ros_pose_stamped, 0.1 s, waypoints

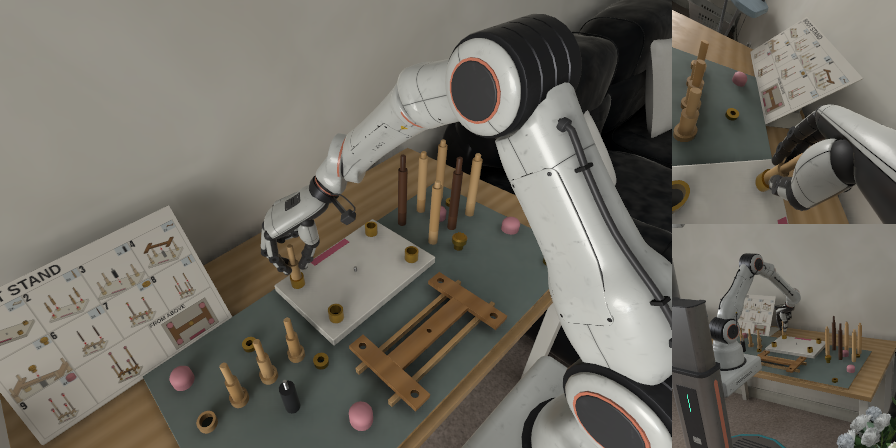R 688 44 111, 5 3 -100, 58 82 5, 15, tips 22 48 176, 33 83 178, 9 86 177, -14 61 79, -31 59 72. Base. Camera 84 351 781, 62 -45 -65, -65 -76 -9
pose: {position: {x: 0.6884, y: 0.0438, z: 0.1108}, orientation: {x: 0.303, y: 0.952, z: 0.022, w: 0.018}}
gripper: {position: 0.0148}
thumb: {thumb_x: 0.0219, thumb_y: 0.0483, thumb_z: 0.1762}
index: {index_x: 0.0334, index_y: 0.0830, index_z: 0.1777}
middle: {middle_x: 0.0092, middle_y: 0.0858, middle_z: 0.1773}
ring: {ring_x: -0.0143, ring_y: 0.0612, ring_z: 0.0792}
little: {little_x: -0.0310, little_y: 0.0594, little_z: 0.0721}
base: {forward: 0.0000, left: 0.0000, turn_left: 0.000}

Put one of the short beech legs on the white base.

pose: {position: {x: 0.6887, y: 0.0442, z: 0.1072}, orientation: {x: 0.304, y: 0.952, z: 0.022, w: 0.018}}
gripper: {position: 0.0008}
thumb: {thumb_x: 0.0233, thumb_y: 0.0575, thumb_z: 0.1740}
index: {index_x: 0.0328, index_y: 0.0800, index_z: 0.1771}
middle: {middle_x: 0.0090, middle_y: 0.0812, middle_z: 0.1755}
ring: {ring_x: -0.0145, ring_y: 0.0619, ring_z: 0.0788}
little: {little_x: -0.0304, little_y: 0.0592, little_z: 0.0726}
base: {forward: 0.0008, left: -0.0003, turn_left: 0.000}
